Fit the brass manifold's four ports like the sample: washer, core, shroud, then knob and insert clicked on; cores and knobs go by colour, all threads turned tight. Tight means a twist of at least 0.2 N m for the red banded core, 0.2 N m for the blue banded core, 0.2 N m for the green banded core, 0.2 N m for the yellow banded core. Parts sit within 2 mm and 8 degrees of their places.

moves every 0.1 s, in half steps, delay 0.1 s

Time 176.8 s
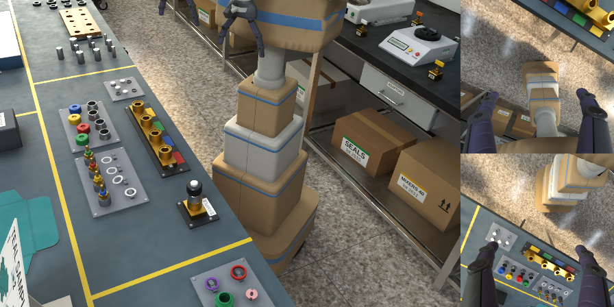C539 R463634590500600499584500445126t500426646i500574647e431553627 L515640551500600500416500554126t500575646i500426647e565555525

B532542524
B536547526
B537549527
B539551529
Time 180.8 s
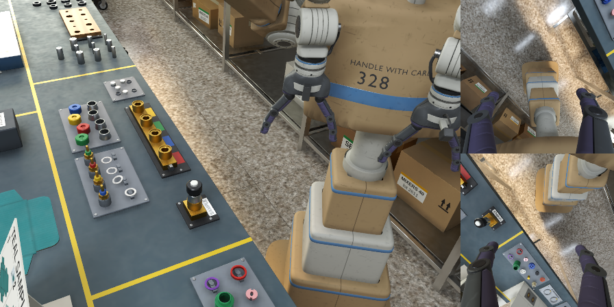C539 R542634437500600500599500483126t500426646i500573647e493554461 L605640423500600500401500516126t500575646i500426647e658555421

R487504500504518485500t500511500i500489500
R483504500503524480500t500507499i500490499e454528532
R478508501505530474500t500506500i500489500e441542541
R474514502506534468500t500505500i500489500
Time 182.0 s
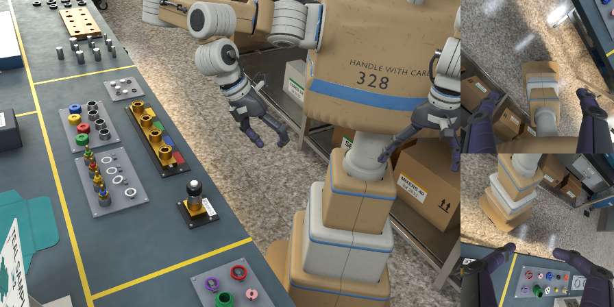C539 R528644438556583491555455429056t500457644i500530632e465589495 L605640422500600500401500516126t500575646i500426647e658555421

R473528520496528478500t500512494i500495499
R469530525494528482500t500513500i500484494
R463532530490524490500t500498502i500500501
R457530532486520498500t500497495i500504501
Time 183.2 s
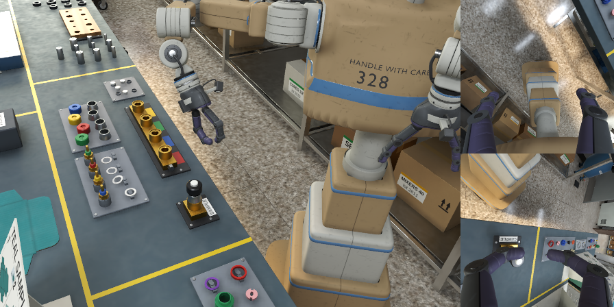C539 R495659457542581458548441435036t500472630i500524629e477604539 L605640423500600500401500516126t500575646i500426647e658555421

R449482518497468537500e496446491
R452482516499466536500e495448486
R457482512502466533500e493450480
R459480508504468529500e492450476
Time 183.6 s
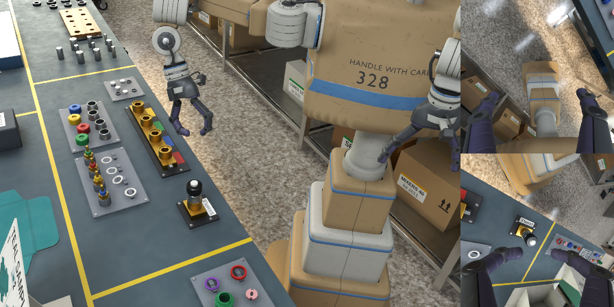C539 R483656461527590465576458450041t500471630i500528630e477593538 L605640423500600500401500516126t500575646i500426647e658555421

R462482506505468524500e493452473
R462484506505468521500e494454472
R464486505507472520500e493462468
R465488506507474517500e493468468
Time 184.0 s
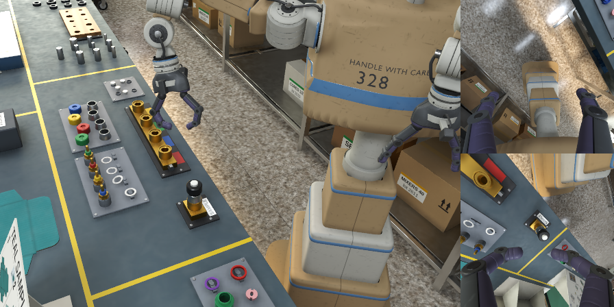C539 R473653463517595475593477473041t500471630i500528630e475580532 L605640422500600500401500516126t500575646i500426647e658555421

R463490507510476513500e493470468
R460490507511480512500e494470465
R460490507511484512500e497470465
R459490508511484512500e498468464
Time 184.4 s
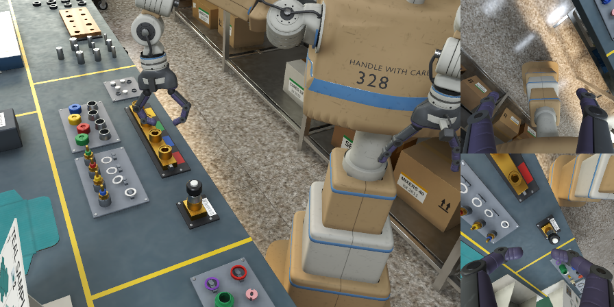C539 R463651464511598485598487488041t500471630i500528630e474573524 L605640423500600500401500516126t500575646i500426647e658555421

R456488510511486512500e501464462
R454486512513490510500e503464460
R457486512512492509500e505466459
R463486507509494508500e507468462
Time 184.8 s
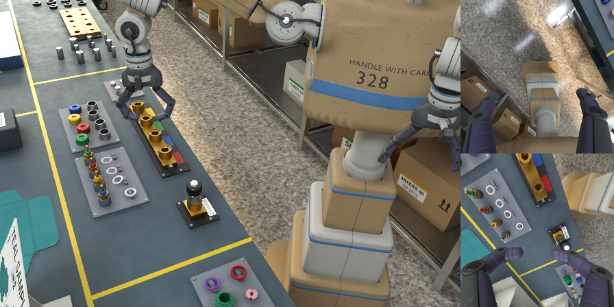C539 R454650466506600494600494496041t500471630i500528630e474567518 L605640423500600500401500515126t500575646i500426647e658555421

R472488506506496508500e507474470
R484490505505496506500e505482476
R492492503
R500496503
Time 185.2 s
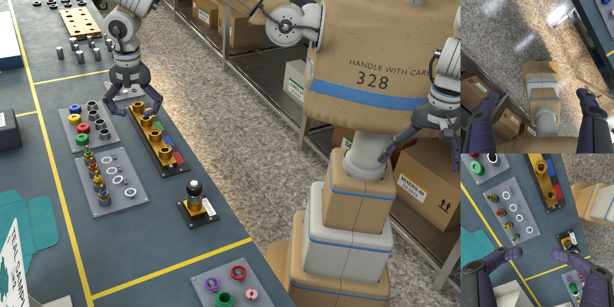C539 R447648468501600500600499500041t500471630i500528630e476561511 L605640422500600500401500515126t500575646i500426647e658555421

hold
hold
hold
hold
R505496504
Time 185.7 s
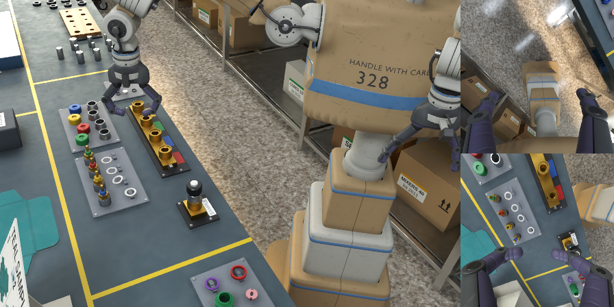C539 R447648468500600500600500500041t500471630i500528630e476561512 L605640423500600500401500516126t500575646i500426647e658555421

R506494505
hold
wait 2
L504500502
R504508502e498514494 L504510502e496522495
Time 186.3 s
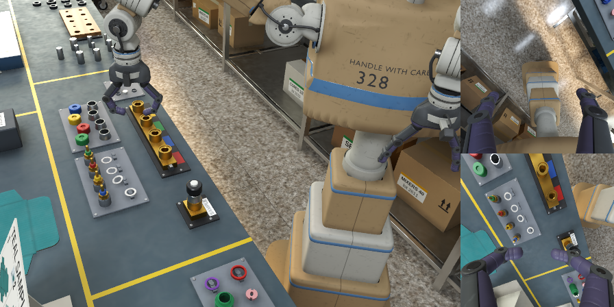C539 R447647468500600500600500500041t500471630i500528630e476561512 L605640422500600500401500516126t500575646i500426647e658555421

R504526502e498532494 L502526503e496544491
R501540502e496546495 L501542502e493558488
R501548502e493552498 L501548502e492562486
R504546502e493550498 L502546503e493558488
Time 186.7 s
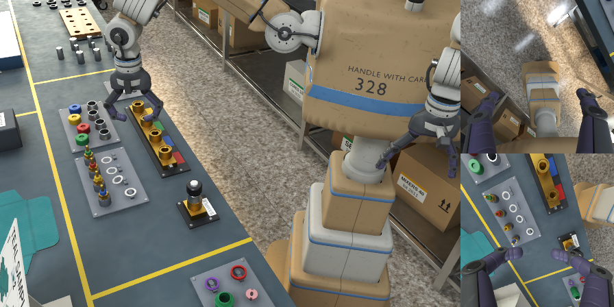C539 R447653468500600500600500500041t500471630i500528630e476567512 L605646422500600500401500516126t500575646i500426647e658563419

R504538502e498544497 L504538502e495550494
R502534503e499542496 L504536502e495550494
R502526503e499538496 L502528503e495546496
R502514503e502528496 L502516503e496534498
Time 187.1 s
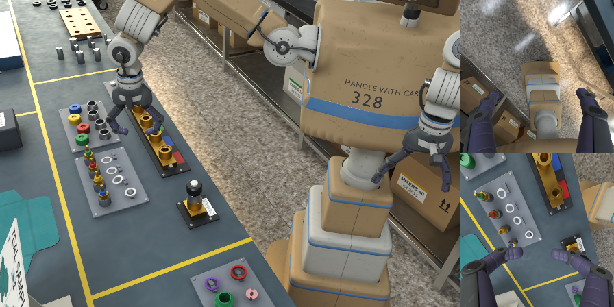C539 R447664468500600500600500500041t500471630i500528630e476579512 L605657423500600500401500515126t500575646i500426647e657578416

Re499510496 Le494516499
R504496502
hold
hold
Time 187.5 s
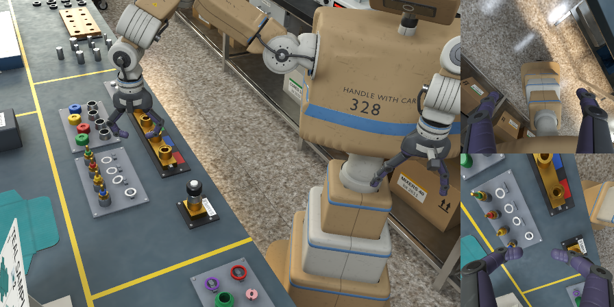C539 R447665468500600500600500500041t500471630i500528630e476580512 L605658423500600500401500515126t500575646i500426647e657580416

R500512497e497502485
R496528491e493504478
R490544487
R488560484
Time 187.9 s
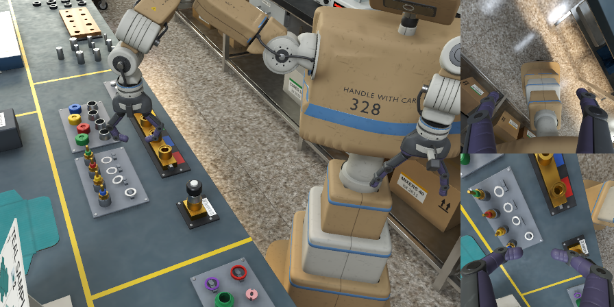C539 R446668467501600500600499500041t500471630i500528630e475580510 L605658423500600500401500516126t500575646i500426647e657580416

R485578479
R482584476
R485578479
R489562486
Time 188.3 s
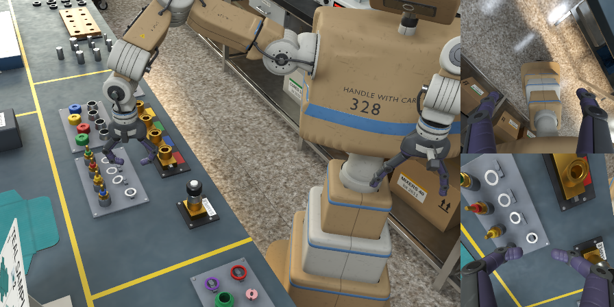C539 R442685462501600500600499500041t500471630i500528630e469591503 L605658423500600500401500516126t500575646i500426647e657580416

R494546492
R498532497
R500518500
R504510502
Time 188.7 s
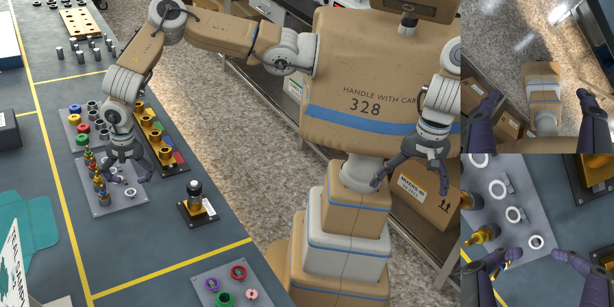C539 R440697459501600500600499500041t500471630i500528630e467599499 L605658423500600500401500516126t500575646i500426647e657580416

R504504502
hold
hold
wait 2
R504512505
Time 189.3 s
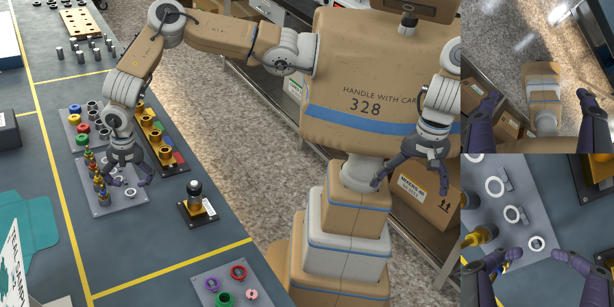C539 R440699459500600500600500500041t500471630i500528630e466601499 L605658423500600500401500516126t500575646i500426647e657580416

R504528505
R502526503
R502516503
R502506503
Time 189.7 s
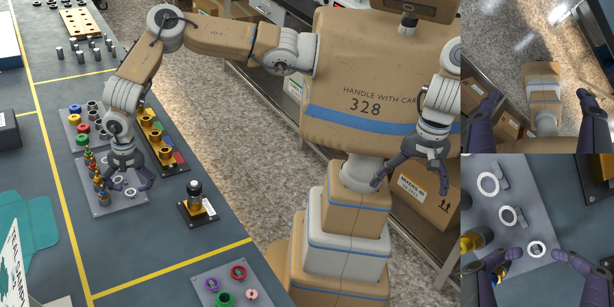C539 R440704459501600500600499500041t500471630i500528630e466604498 L605658423500600500401500516126t500575646i500426647e657580416

hold
hold
hold
Rt500507500i500495500
hold
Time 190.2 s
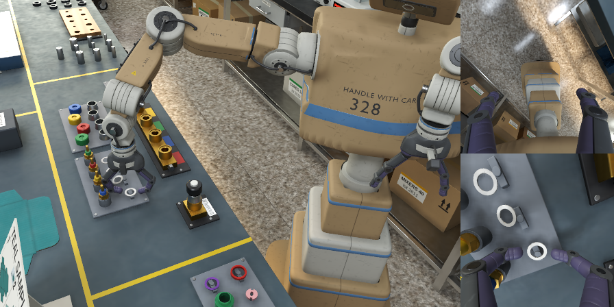C539 R440705459500600500600500500041t500471630i500528630e466605498 L605658423500600500401500515126t500575646i500426647e657580416

hold
Ri500495500
Ri500495500
Rt500496500
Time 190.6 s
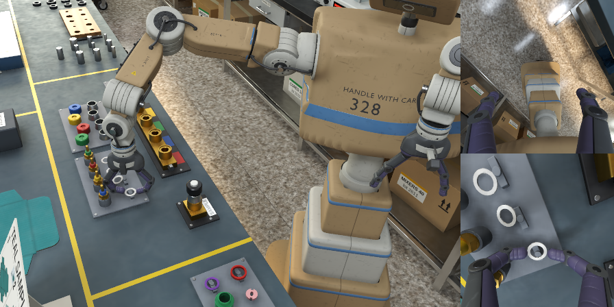C539 R440705459500600500600500500027t500478630i500521630e466605498 L605658423500600500401500516126t500575646i500426647e657580416

Ri500495500
Rt500501500i500498499
Rt500505499i500496498
Rt500506500i500496500
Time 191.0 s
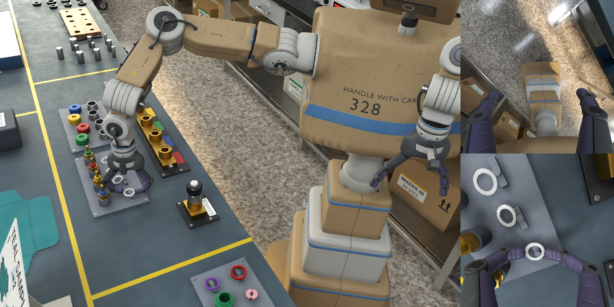C539 R440705459500600500600500500026t500475630i500518630e466605498 L605658423500600500401500516126t500575646i500426647e657580416

Rt500501500i500499500
Rt500502499i500495498
R504494505t500503499
R504486505t500504499i500494498
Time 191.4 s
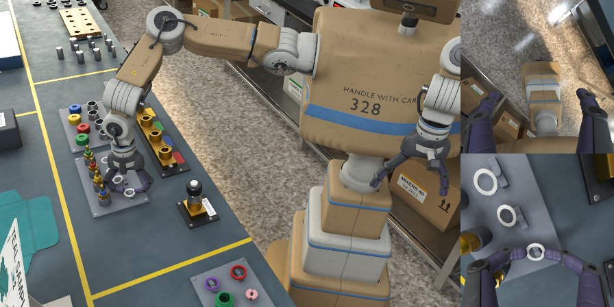C539 R440705459500600500600500500024t500477630i500518630e466605498 L605658423500600500401500516126t500575646i500426647e657580416

R507476510500500503500
R513468520
R522464536
R529462553
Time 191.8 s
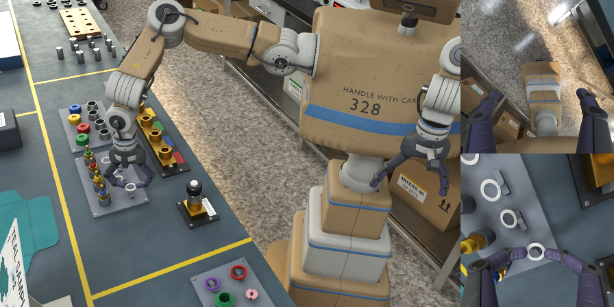C539 R441700462499600500600501500024t500477630i500518631e466601501 L605658423500600500401500516126t500575646i500426647e657580416

R536460568
R541460582
R545464588
R548468589
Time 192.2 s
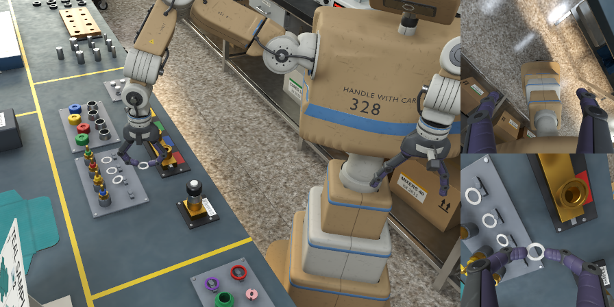C539 R451692479499600499600501500024t500477630i500518631e474584515 L605658423500600500401500515126t500575646i500426647e657580416

R544472580
R536480568
R525490551
R519500536
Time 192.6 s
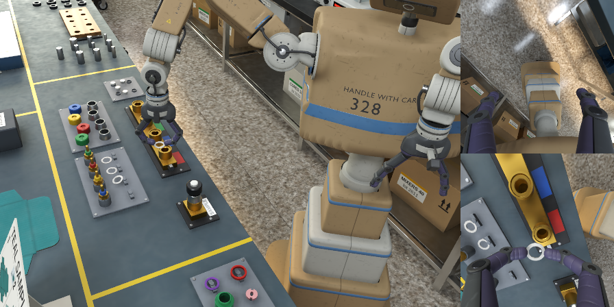C539 R458688494499600499600501500024t500477630i500518631e482576524 L605658423500600500401500516126t500575646i500426647e657580416

R513506520
R506508508502500499500
R502506503
R501502502
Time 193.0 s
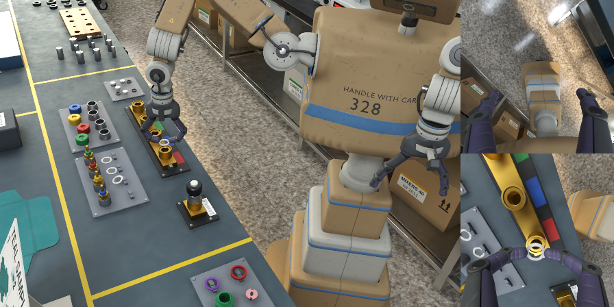C539 R460690496500600500600500500024t500477630i500518631e482576525 L605658423500600500401500516126t500575646i500426647e657580416

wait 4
R501498502
hold
hold
R503508500
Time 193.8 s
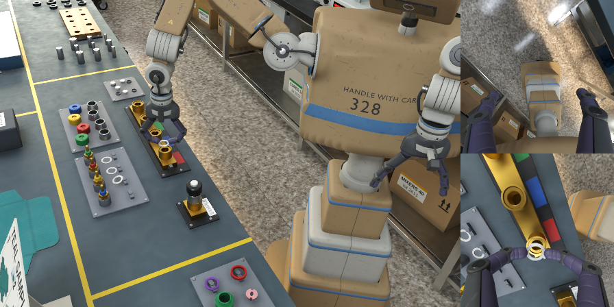C539 R460690496500600500600500500024t500477630i500518631e482577525 L605658423500600500401500515126t500575646i500426647e657580416

R506518501499500498500
R504518502
R504512502
R504506502
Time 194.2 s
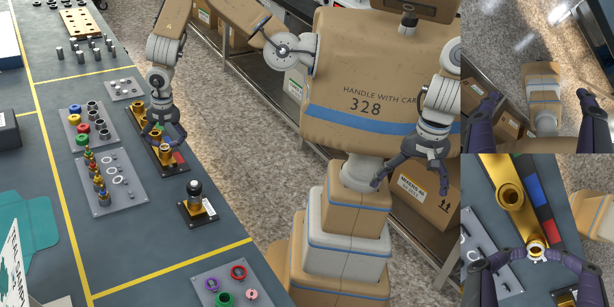C539 R460694496501600500600499500024t500477630i500518631e480579524 L605658423500600500401500516126t500575646i500426647e657580416

hold
R501498502
hold
hold
Rt500503499i500496498
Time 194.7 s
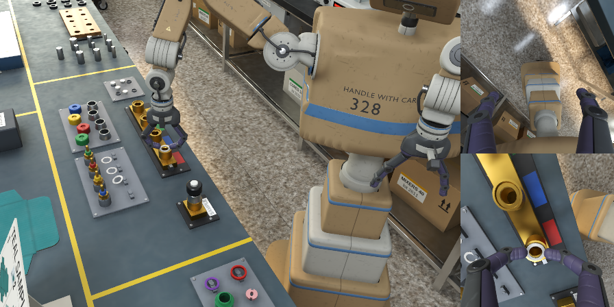C539 R460695496500600500600500500024t500477630i500518631e480580524 L605658423500600500401500516126t500575646i500426647e657580416

Rt500501499i500498499
Rt500499500i500501500
R501494502t500496500i500503500
R501484502t500494500i500506500
R500476500498504501500t500494500i500510500
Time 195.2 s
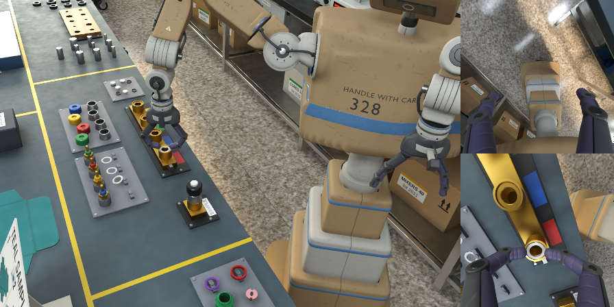C539 R460694496500600500600500500029t500474630i500520631e480579524 L605658423500600500401500516126t500575646i500426647e657580416

R487474490500518500500
R468480474500536500500
R446492458500552500500
R431500447500564500500
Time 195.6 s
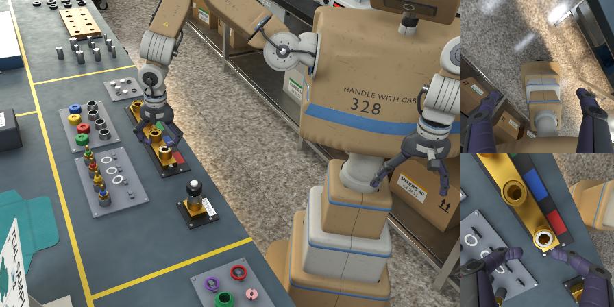C539 R452690490500600500597500475041t500470630i500528631e478580521 L605658423500600500401500515126t500575646i500426647e657580416

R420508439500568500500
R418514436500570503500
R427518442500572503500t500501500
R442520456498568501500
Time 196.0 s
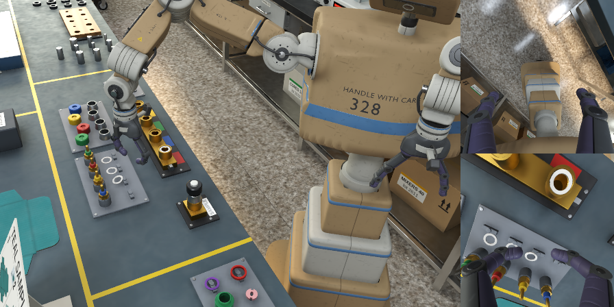C539 R435694477500600500570500429041t500470630i500528631e469594510 L605658422500600500401500516126t500575646i500426647e657580416

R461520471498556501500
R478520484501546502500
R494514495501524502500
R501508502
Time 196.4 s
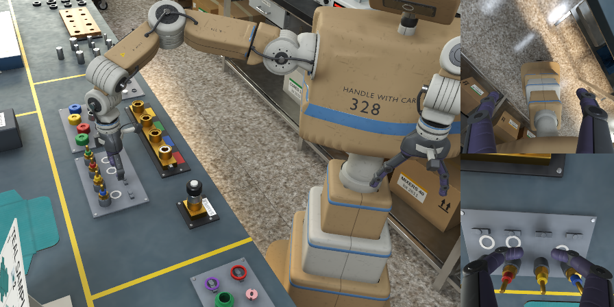C539 R428699472501600500542500409041t500471630i500528631e466605505 L605658423500600500401500516126t500575646i500426647e657580416

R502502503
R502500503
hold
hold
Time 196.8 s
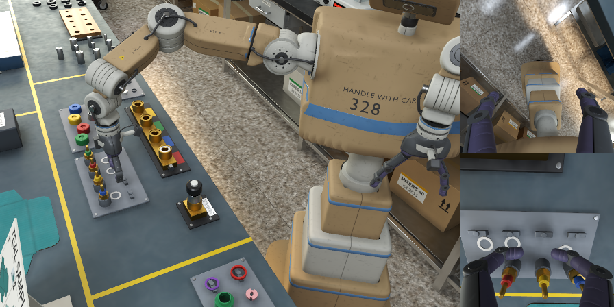C539 R428700472500600500543500410041t500471630i500528631e466606505 L605658423500600500401500516126t500575646i500426647e657580416

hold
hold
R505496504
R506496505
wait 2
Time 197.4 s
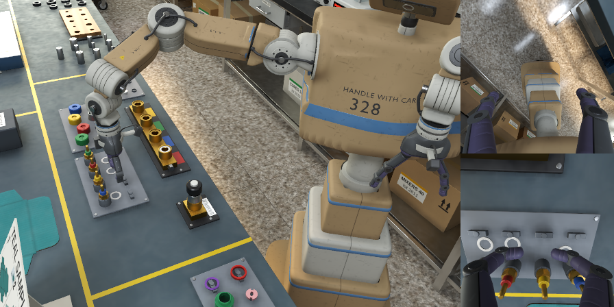C539 R428700472500600500543500410041t500471630i500528631e466605505 L605658423500600500401500516126t500575646i500426647e657580416

R505496504
hold
R504494502
R506486491
R509478476e498506484
R512482459e498504467
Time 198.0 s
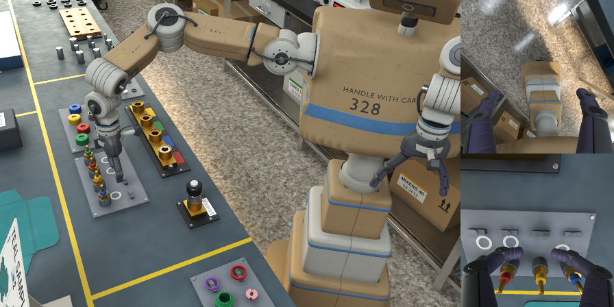C539 R429697469500600500543500410041t500471630i500528631e466605504 L605658423500600500401500516126t500575646i500426647e657580416

R514488445e500496453
R515498449
R511506462
R509510478
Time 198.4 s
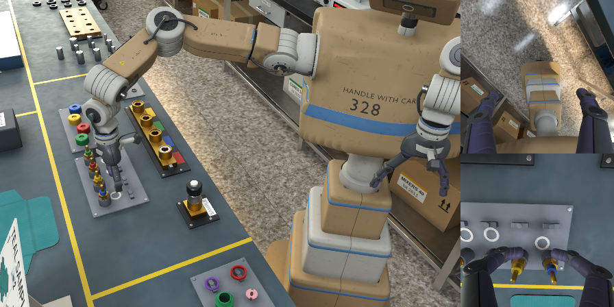C539 R430697459500600501542501409041t500471630i500528631e466604494 L605658422500600500401500516126t500575646i500426647e657580416

R505508494
R504504502
hold
R504498502
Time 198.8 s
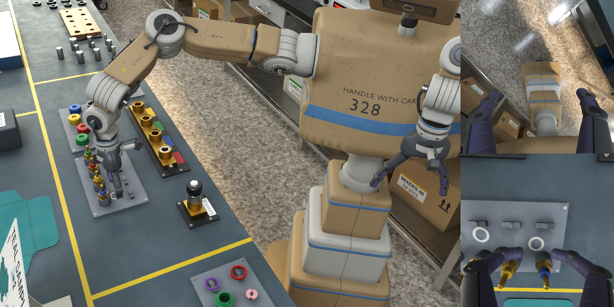C539 R431699457500600500543500410041t500471630i500528631e466604493 L605658423500600500401500516126t500575646i500426647e657580416

hold
hold
R502498503
R501508504
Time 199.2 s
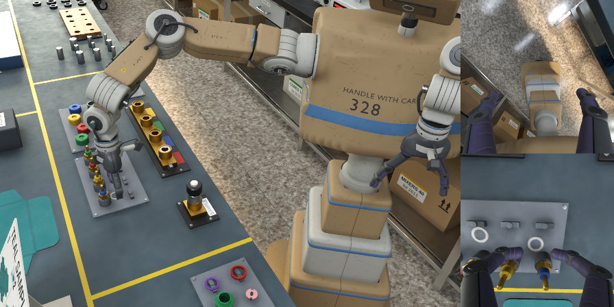C539 R431700457500600500543500410041t500471630i500528631e466605493 L605658423500600500401500515126t500575646i500426647e657580416

R498520504
R500524503
R502522503
R504516502
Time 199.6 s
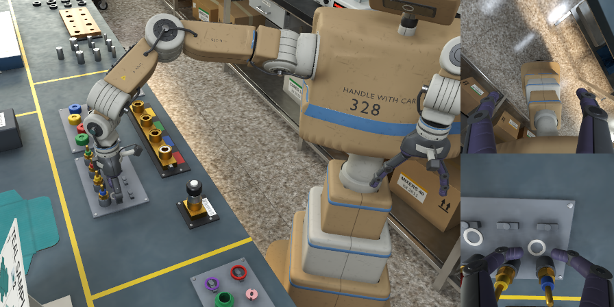C539 R430705457500600500543500409041t500471630i500528631e466606491 L605658423500600500401500515126t500575646i500426647e657580416

R504508502
hold
R504498505
hold
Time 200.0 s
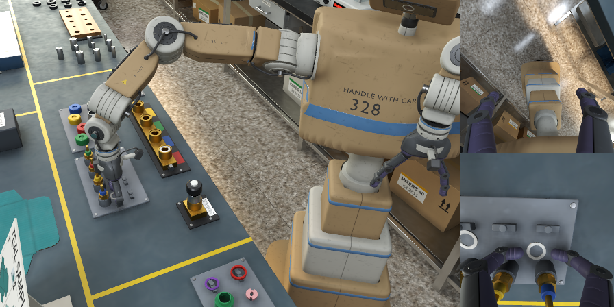C539 R430707457500600500543500409040t500471630i500528630e466607490 L605658423500600500401500516126t500575646i500426647e657580416

Ri500501501
Rt500505500i500496500
hold
hold
Rt500503501i500496501
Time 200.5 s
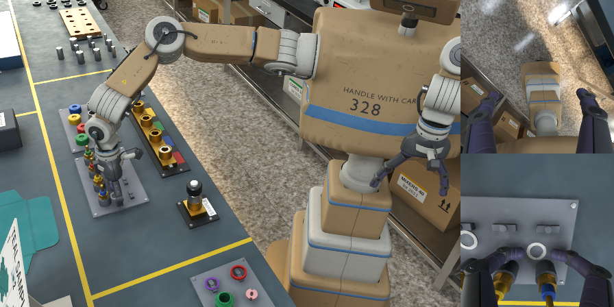C539 R430707457500600500543500409034t500475630i500525630e466607490 L605658423500600500401500516126t500575646i500426647e657580416

Ri500496501
Ri500496501
Rt500497500i500495500
R502496503i500495500
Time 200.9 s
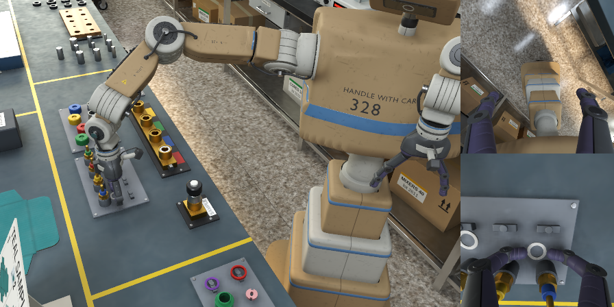C539 R430707458500600500542500409028t500477630i500522630e466607490 L605658423500600500401500516126t500575646i500426647e657580416

Ri500495500
Ri500495500
Ri500495500
R504498502i500495500
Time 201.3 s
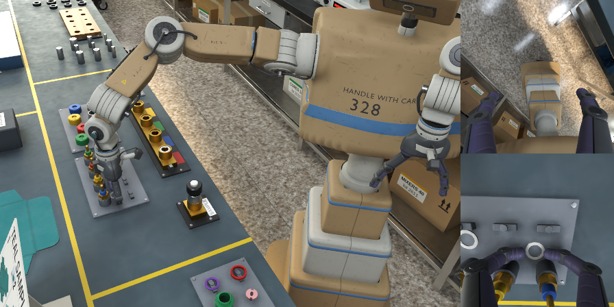C539 R430707458500600500542500409025t500474630i500516630e466607490 L605658423500600500401500515126t500575646i500426647e657580416

Rt500503500i500499500
Rt500505500i500498499
R504496505t500507499i500496498
hold
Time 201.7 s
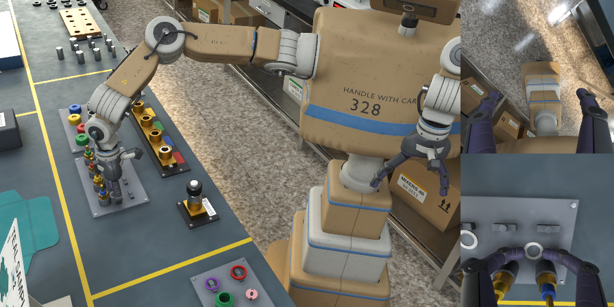C539 R430707458500600500542500409024t500475630i500515631e466607490 L605658423500600500401500516126t500575646i500426647e657580416

Ri500493497
R504498502i500493497
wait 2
R504490502
R505480506
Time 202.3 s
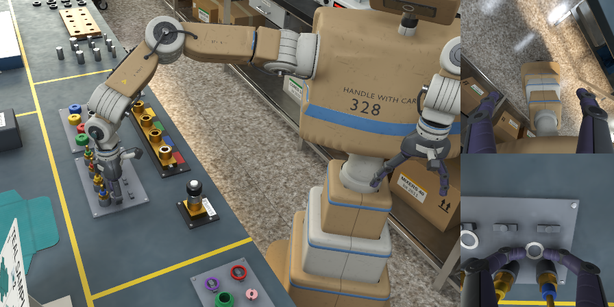C539 R430706458500600500542500409024t500476631i500516631e466607490 L605658423500600500401500515126t500575646i500426647e657580416

R507472520
R511468534498502501500
R515472541e497514557
R516480538500500500500e500502537
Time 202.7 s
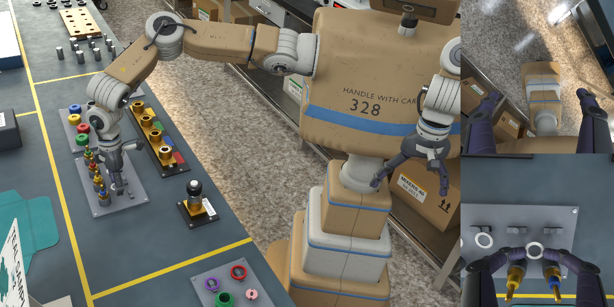C539 R431701463500600499542499409024t500476631i500516631e465609500 L605658423500600500401500516126t500575646i500426647e657580416

R516482535
R517482537
R518484544
R524476569
